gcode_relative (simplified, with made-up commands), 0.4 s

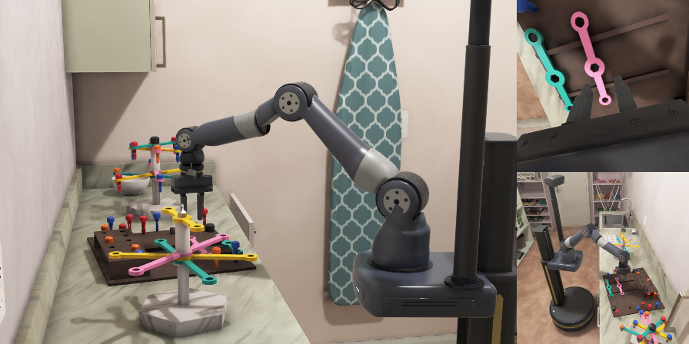R 610 -250 116, 0 1 -100, 93 37 1, 34. Base. Camera 415 1727 633, 0 -98 -19, -100 0 0

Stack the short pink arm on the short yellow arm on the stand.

G91 G1 X0.0 Y-39.4 Z-43.7 A-0.3 B0.0 C-0.9 S34.0
